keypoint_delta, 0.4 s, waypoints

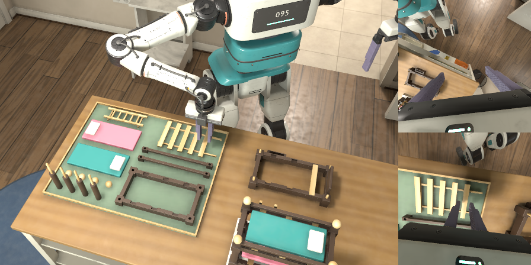R 21 1177 871, 0 100 0, 96 0 -28, 28. L 614 902 976, 0 100 0, 95 0 31, 128. Base. Camera 1235, 0 80 60, 100 0 0

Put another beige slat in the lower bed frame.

R501538500499500499499501499 L500500500 B500500500
